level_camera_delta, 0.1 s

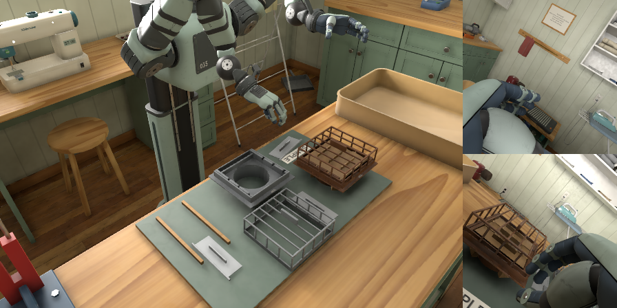R 112 564 871, 38 92 -11, 60 -33 -73, 16, tips 13 25 105, 20 53 105, 5 53 105, -8 34 56. L 293 354 954, 5 12 -99, -100 5 -5, 81, tips 13 10 103, 18 -89 104, 3 -89 105, -11 -90 102. Base. Camera 705, -2 61 79, 100 3 0

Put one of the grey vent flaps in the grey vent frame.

R495532524496486513501t500500500i500500500m500500500r500501500 L500500500500500500500 B500500500
